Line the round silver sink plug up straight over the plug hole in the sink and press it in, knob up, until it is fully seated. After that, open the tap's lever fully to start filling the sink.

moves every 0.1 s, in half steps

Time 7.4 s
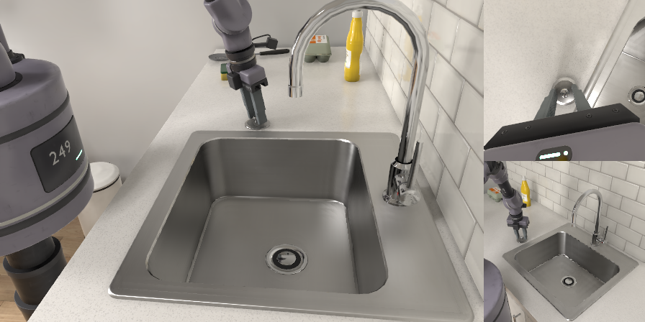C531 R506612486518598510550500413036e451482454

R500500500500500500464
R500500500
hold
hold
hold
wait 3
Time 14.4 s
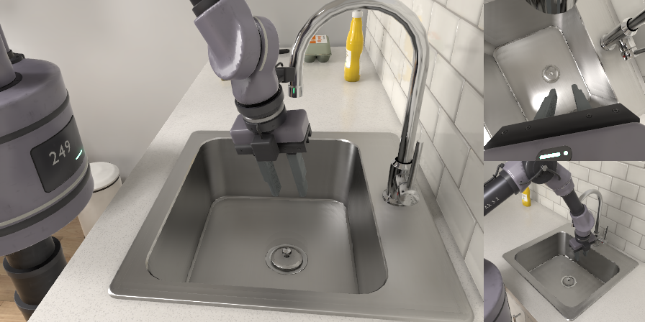C531 R519599387526595515592480466037e454473392

R559420473494486484503
R569426478495486483500
R577434481494488481505
R584440486494490481500
R590446492494490481503
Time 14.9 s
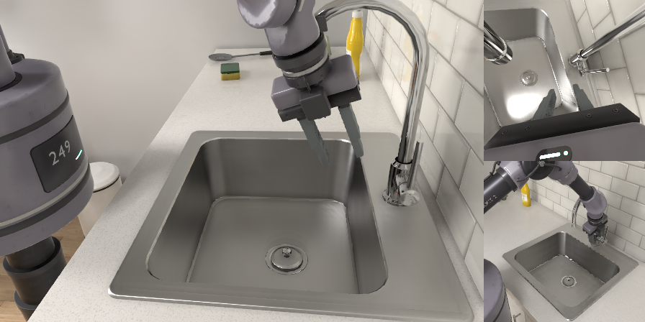C531 R539580382539591513591464479045e451469392

R591452496493490480500
R587460498494492481500
R572468500497494484500
R555476499496496487500
R534484499498498491500
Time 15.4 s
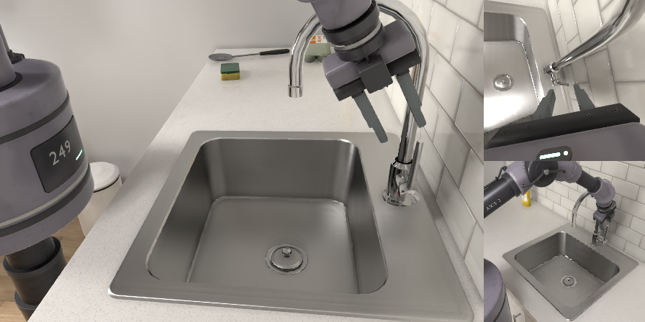C531 R559570381550586512587452487045e456476393

R518492500499498496500
R508498500
R503502500500500497500
hold
R500500500
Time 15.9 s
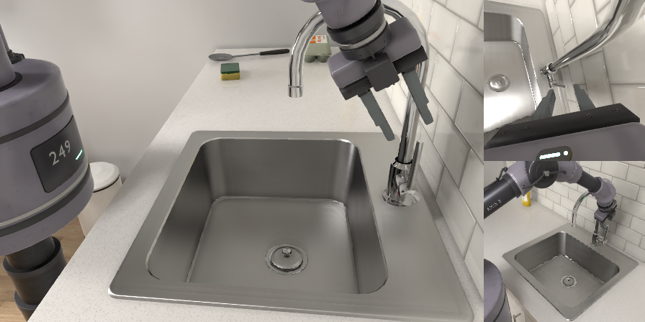C531 R560570381551585512586450488045e456477393

R501502501
R508512503
R517526504
R522540504
R524544506
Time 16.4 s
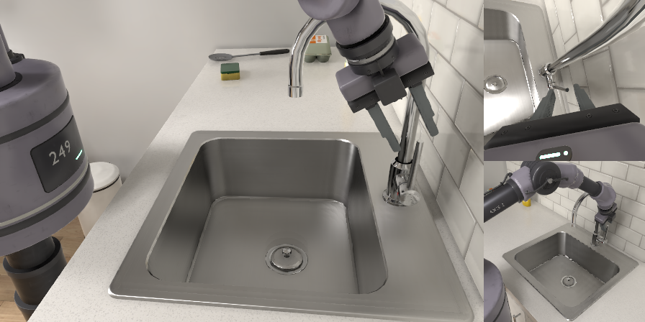C531 R564576382551585512586451488045e459483393

R514540506
R498532507
R480522507
R467514505
R460514506
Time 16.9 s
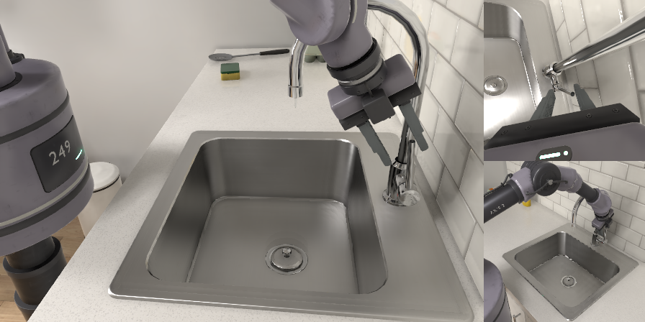C531 R560582384552585512585449488045e460484393

R460516506
R460518506
R460520506
R463522507
R467524505
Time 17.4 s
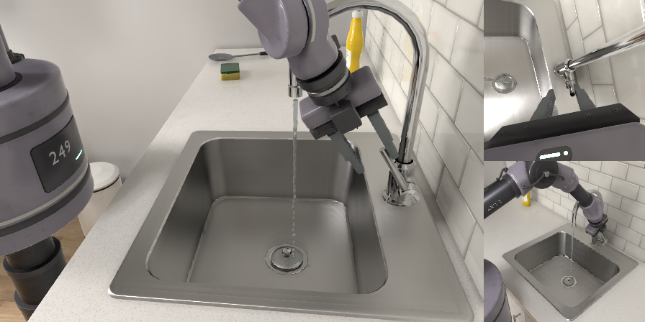C531 R551587385552584512585449488046e457478393

R474522504
R480518502
R487512501
hold
hold
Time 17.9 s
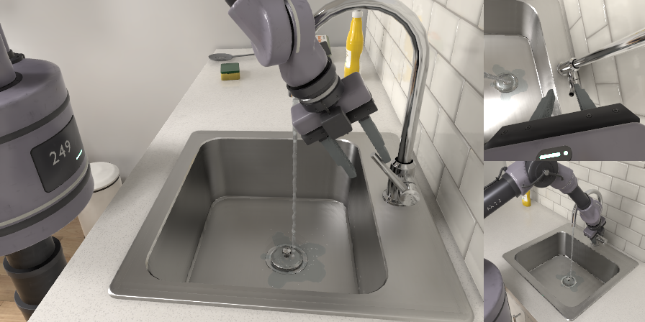C531 R549588386553584512585448488047e456477393

hold
hold
R493496501
R494480500
R480462502
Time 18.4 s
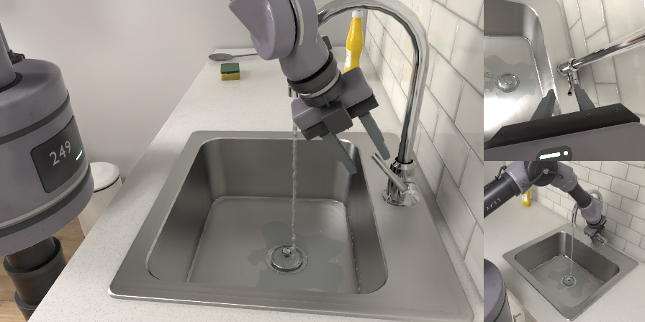C531 R548585385552585512585449488045e456476393

R465450500500500503500
R457448482501500507500
R452450462501500510500
R453458448502500511500
R458464444504500513500
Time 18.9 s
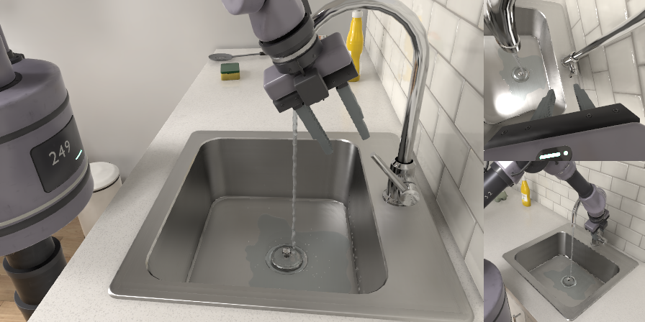C531 R536572377546588513588455487045e447463391

R468474456502500511500
R480482472500500508500
R489492485
hold
hold
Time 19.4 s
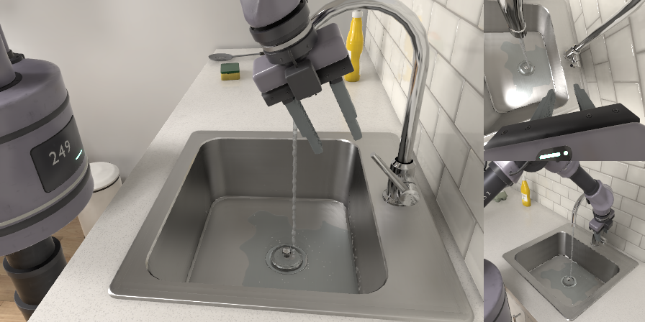C531 R532569371542590513590459487045e444461388

hold
hold
hold
hold
hold
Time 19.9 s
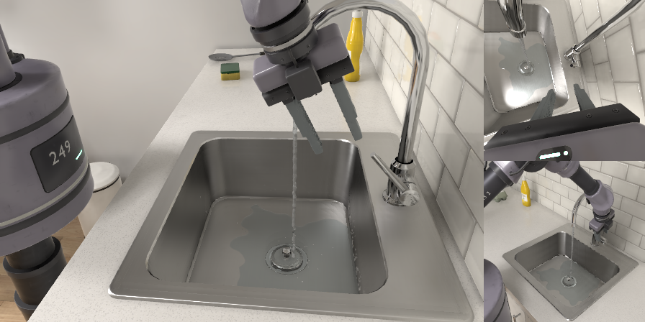C531 R532569371542590513590459487045e444461388

hold
hold
hold
hold
hold
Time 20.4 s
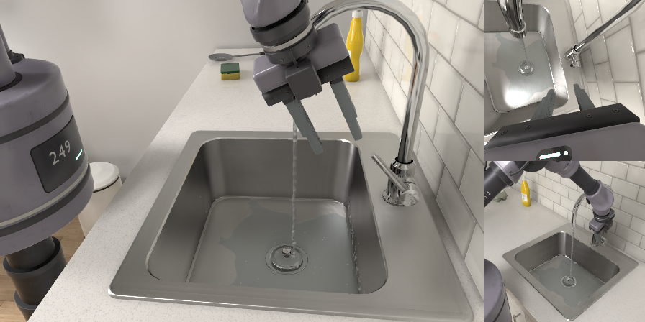C531 R532569371542590513590459487045e444461388

hold
hold
hold
hold
hold
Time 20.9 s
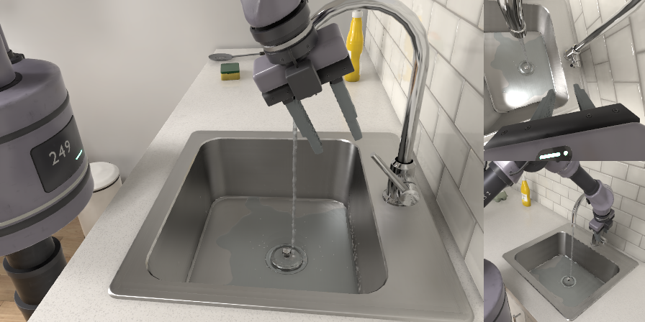C531 R532569371542590513590459487045e444461388

hold
hold
hold
hold
hold
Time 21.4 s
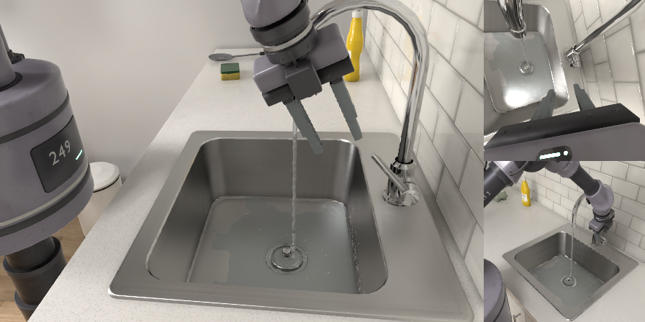C531 R532569371542590513590459487045e444461388

done
